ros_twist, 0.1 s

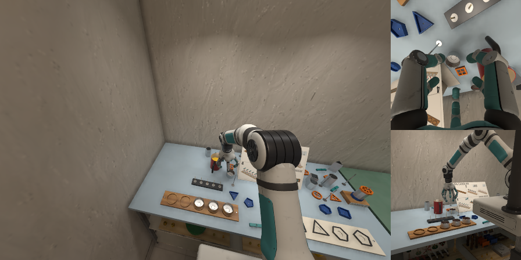R 640 101 990, 7 -16 -99, 99 12 5, 78, tips 0 -47 147, 45 -14 146, 27 38 147, -28 38 146, -45 -14 146. Base. Camera 28 205 1709, 79 16 -59, 19 -98 0

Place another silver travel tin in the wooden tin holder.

twist: {linear: {x: 0.055, y: -0.090, z: -0.154}, angular: {x: -0.13, y: 0.05, z: -0.54}}
gripper: {position: 0.078}
thumb: {thumb_x: 0.000, thumb_y: 0.000, thumb_z: 0.000}
index: {index_x: 0.000, index_y: 0.000, index_z: 0.000}
middle: {middle_x: 0.000, middle_y: 0.000, middle_z: 0.000}
ring: {ring_x: 0.000, ring_y: 0.000, ring_z: 0.000}
little: {little_x: 0.000, little_y: 0.000, little_z: 0.000}
cmd_vel: {linear: {x: 0.000, y: 0.000}, angular: {z: 0.00}}
